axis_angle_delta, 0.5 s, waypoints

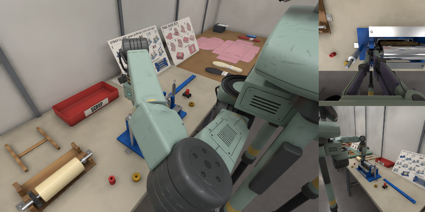R 515 130 952, 0 0 -100, -1 -100 0, 7. Base. Camera 195 463 1385, 44 -62 -65, -81 -59 3

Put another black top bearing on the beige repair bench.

position: -0.6 0.3 3.8; rotation: -0.59 -0.34 -0.73 0.2; gripper: 0.0
base: 0.0 -0.1 0.0
